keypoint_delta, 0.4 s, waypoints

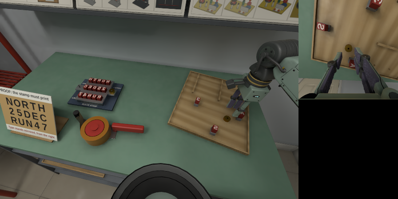R 345 446 331, 0 100 -1, 15 1 99, 32. Base. Head 12 49. Camera 1334, 0 76 65, 100 0 0

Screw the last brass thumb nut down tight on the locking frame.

R500559500498500497500499506 B500500500
